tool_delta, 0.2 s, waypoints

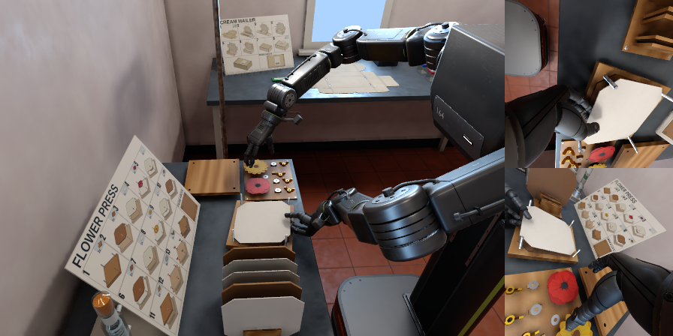R 25 621 858, 0 100 0, -74 0 -67, 81, tips 13 -11 103, 20 89 104, 5 90 105, -9 33 56, -18 32 51. L 101 686 651, -80 20 57, -18 -98 8, 11, tips 13 -27 104, 19 -52 106, 5 -49 105, -8 -34 52, -18 -33 47. Base. Camera 736, 0 61 79, 100 0 0

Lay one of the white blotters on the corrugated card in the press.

R500500500500500500500t500500500m500500500r500500500l500500500 L500501500500500500502t500500500i500500500m500497501r500500501l500500501
